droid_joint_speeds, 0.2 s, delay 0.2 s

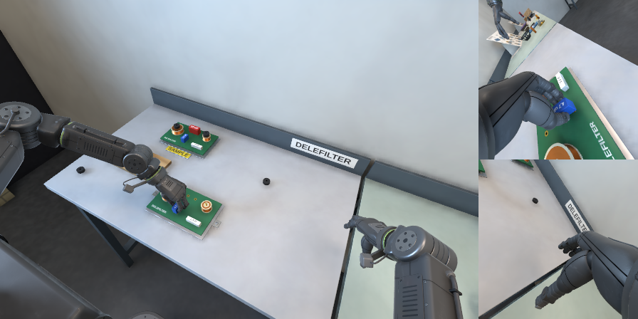R joints 115 79 -118 81 117 -56 -37, 524 -474 152, 0 0 -100, 86 50 0, 81, tips 13 -10 103, 18 89 104, 3 90 105, -11 90 102, -24 88 86. L joints 97 39 -117 109 108 -30 -33, 451 40 46, 4 -5 -100, -5 100 -5, 13, tips 13 -25 104, 20 -50 106, 6 -51 105, -9 -36 47, -19 -35 43. Torso joints 697. Base. Camera 144 -328 731, 62 30 -72, 46 -89 2

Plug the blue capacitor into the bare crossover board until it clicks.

[0.00, 0.00, 0.00, 0.00, 0.00, 0.00, 0.00, 0.00, 0.000, 0.000, 0.000, 0.000, 0.000, 0.000, 0.000, 0.000, 0.000, 0.000, 0.000, 0.000, 0.000, 0.000, 0.000, -0.01, -0.01, 0.00, -0.01, 0.00, 0.00, 0.00, 1.00, 0.006, -0.048, -0.018, -0.003, 0.019, -0.008, -0.002, 0.024, -0.010, 0.001, 0.001, 0.006, 0.000, 0.000, 0.000, 0.000, 0.000, 0.000, 0.00]
